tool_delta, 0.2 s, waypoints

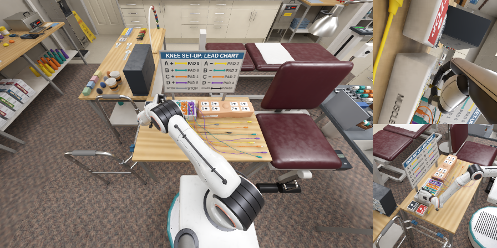R -123 774 760, 82 31 48, -50 -1 87, 0, tips 26 54 154, 30 80 157, 9 64 89, -14 62 79, -31 59 72. Base. Head 0 54. Camera 864, 0 81 58, 100 0 0

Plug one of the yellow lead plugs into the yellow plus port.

R505498502500500500500t503518490i500481488m500500500r500500499l501500500
